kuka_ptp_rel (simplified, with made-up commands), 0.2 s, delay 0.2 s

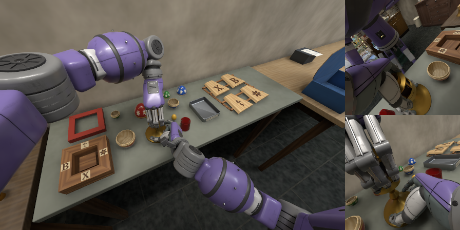R joints 33 24 -45 119 -21 -58 113, 486 -8 834, 47 66 -59, 82 -57 1, 47, tips 23 5 124, 19 90 125, 6 44 73, -10 41 65. L joints 115 3 -98 50 120 -108 -132, 489 5 931, 0 0 -100, 100 -4 0, 64, tips 15 -7 125, 21 -86 126, 4 -86 126, -12 -86 121. Torso joints 416. Base. Head -10 49. Camera 168 -13 1294, 65 -11 -75, -17 -99 0

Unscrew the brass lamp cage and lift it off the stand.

R: GRIP(42.8)
L: PTP_REL {A1 0.02, A2 0.12, A3 0.11, A4 0.09, A5 0.14, A6 0.13, A7 0.41}
L: GRIP(56.2)
L: SET_thumb({thumb_x -0.1, thumb_y -4.0, thumb_z 0.0})
L: SET_index({index_x 0.0, index_y 4.0, index_z 0.0})
L: SET_middle({middle_x 0.0, middle_y 4.9, middle_z 0.0})
L: SET_ring({ring_x 0.0, ring_y 4.4, ring_z 0.0})
